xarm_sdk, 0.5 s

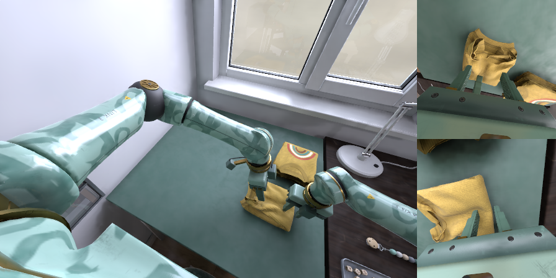R 448 -143 23, -1 12 -99, -3 -99 -12, 34. L 453 -26 85, 0 -32 -95, 100 6 -2, 65. Base. Camera 148 34 598, 61 29 -73, 43 -90 0
right.set_servo_cartesian([448.4, -143.0, 23.3, -173.1, 0.8, -1.5])
right.set_gripper_position(263)
left.set_servo_cartesian([453.5, -25.5, 84.6, -178.9, 18.9, 94.0])
left.set_gripper_position(502)
base.move(0.0, 0.0, 0.0)

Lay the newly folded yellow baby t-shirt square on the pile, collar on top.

right.set_servo_cartesian([448.6, -143.1, 20.5, -173.1, 0.8, -1.5])
left.set_servo_cartesian([453.6, -30.6, 81.4, -178.9, 20.0, 91.2])
